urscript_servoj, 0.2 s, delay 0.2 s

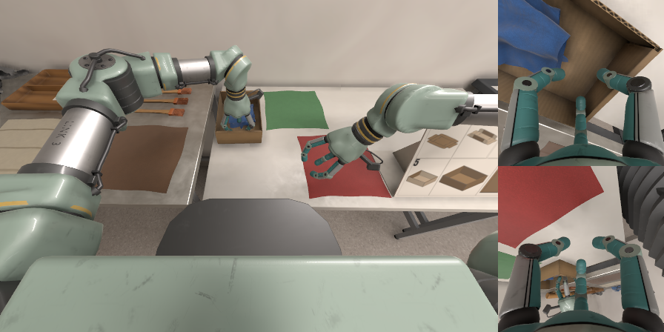R joints 114 63 -120 134 115 -61 -37, 369 -194 900, 7 42 -91, -49 81 33, 40, tips 0 -28 147, 25 14 147, -24 14 147. L joints 92 13 -100 77 -119 95 -85, 578 39 851, 9 0 -100, -51 -86 -5, 56, tips 0 36 147, 31 -18 147, -31 -18 147. Torso joints 293. Base. Head 0 57. Camera 96 -2 1315, 54 0 -84, 0 -100 0
servoj([1.9856, 1.0997, -2.0948, 2.3393, 1.9994, -1.0659, -0.6453]) # right
rq_move(183) # right
set_thumb([0.000, -0.028, 0.147]) # right
set_index([0.025, 0.014, 0.147]) # right
set_middle([-0.024, 0.014, 0.147]) # right
servoj([1.6114, 0.2320, -1.7405, 1.3496, -2.0832, 1.6586, -1.4829]) # left
rq_move(155) # left
set_thumb([0.000, 0.036, 0.147]) # left
set_index([0.031, -0.018, 0.147]) # left
set_middle([-0.031, -0.018, 0.147]) # left
set_torso([0.293])
set_base([0.000, 0.000, 0.0000])
set_head([-0.0015, 0.9940])

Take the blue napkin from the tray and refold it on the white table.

rq_move(182) # right
set_middle([-0.024, 0.014, 0.146]) # right
servoj([1.6178, 0.2789, -1.7385, 1.5085, -2.0956, 1.6763, -1.3801]) # left
set_index([0.032, -0.018, 0.147]) # left
set_base([0.000, 0.000, 0.0001])
